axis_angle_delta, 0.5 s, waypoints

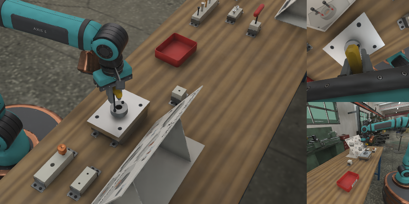R 475 322 150, 0 0 -100, -4 -100 0, 17. Camera 1228 -81 1041, -55 41 -73, 58 82 2

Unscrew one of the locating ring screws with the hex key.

position: -0.2 0.2 -0.1; rotation: 0.00 0.01 1.00 26.3; gripper: 0.1
